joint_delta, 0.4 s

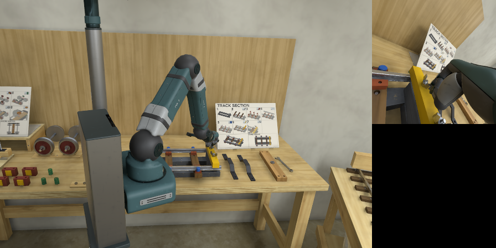R joints -32 40 121 -37 6, 537 321 124, 25 23 -94, 84 43 32, 0, tips 21 44 80, 17 49 125, 6 44 75. Torso joints 704. Base. Camera -187 -799 781, 41 83 -37, 90 -43 4

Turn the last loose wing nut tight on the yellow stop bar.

R496498507495501500t500500500i500499499m500499500 B500500500
